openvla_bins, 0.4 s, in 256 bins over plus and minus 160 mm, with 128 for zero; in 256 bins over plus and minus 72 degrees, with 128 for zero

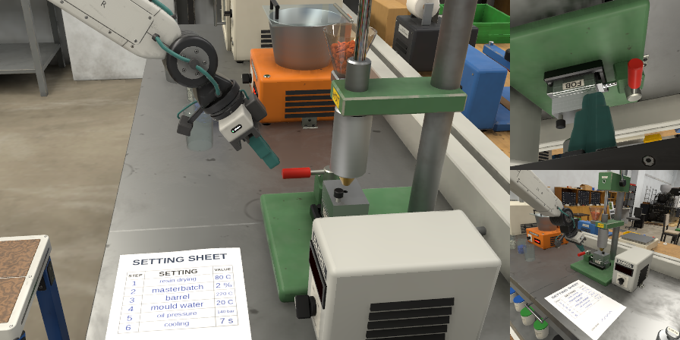R 28 -18 917, 58 68 45, -10 -49 87, 0. Camera 569, 0 -87 -50

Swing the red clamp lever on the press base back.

142 137 139 128 128 129 2
